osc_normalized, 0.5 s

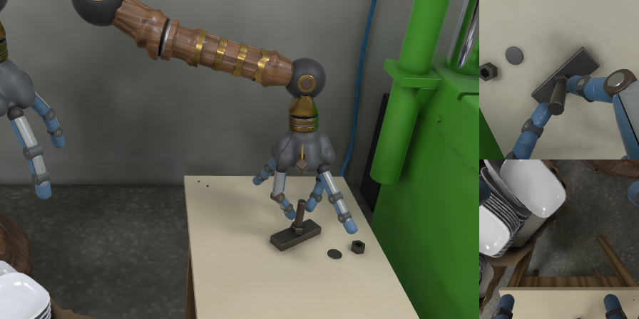R 496 16 255, 0 0 -100, 0 100 0, 195, tips 0 -110 179, 109 0 179, 0 109 179, -109 0 179. L 815 488 81, 17 -5 -99, -26 -97 0, 32, tips 0 26 179, 142 0 162, 0 -26 179, -142 0 161. Camera 1244 -397 759, -48 71 -51, 79 60 9

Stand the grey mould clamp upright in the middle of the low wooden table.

[0.000, 0.000, 0.000, 0.000, 0.000, 0.000, -1.00, 0.000, 0.000, 0.000, 0.000, 0.000, 0.000, 0.000, 0.000, 0.000, 0.000, 0.000, 0.000, 0.011, -0.006, 0.002, 0.000, 0.000, 0.000, 0.80, 0.000, -0.041, -0.001, 0.008, 0.000, -0.011, 0.001, 0.041, -0.003, -0.005, 0.000, -0.007]
